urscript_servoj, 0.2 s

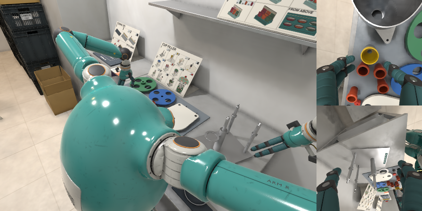R joints 77 104 -65 109 -54 72 39, 395 -350 254, 14 41 -90, -95 31 0, 126, tips 0 -75 145, 12 74 147, -12 74 147. L joints 100 116 -110 127 -85 69 38, 276 450 124, -1 0 -100, 98 19 -1, 67, tips 0 43 146, 12 -41 147, -12 -41 147. Torso joints 487. Base. Camera -203 -383 748, 53 58 -62, 76 -65 4
servoj([1.3525, 1.8160, -1.1394, 1.9030, -0.9482, 1.2508, 0.6889]) # right
rq_move(0) # right
set_thumb([0.000, -0.075, 0.145]) # right
set_index([0.012, 0.074, 0.147]) # right
set_middle([-0.012, 0.074, 0.147]) # right
servoj([1.7476, 2.0161, -1.9283, 2.2111, -1.4876, 1.2013, 0.6612]) # left
rq_move(120) # left
set_thumb([0.000, 0.043, 0.146]) # left
set_index([0.012, -0.041, 0.147]) # left
set_middle([-0.012, -0.041, 0.147]) # left
set_torso([0.487])
set_base([0.000, 0.000, 0.0000])

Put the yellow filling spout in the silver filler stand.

set_index([0.012, 0.074, 0.146]) # right
set_middle([-0.012, 0.074, 0.146]) # right
servoj([1.7488, 2.0162, -1.9275, 2.2098, -1.4864, 1.2026, 0.6593]) # left
rq_move(111) # left
set_thumb([0.000, 0.045, 0.146]) # left
set_index([0.012, -0.044, 0.147]) # left
set_middle([-0.012, -0.044, 0.147]) # left
set_base([0.000, 0.000, -0.0001])
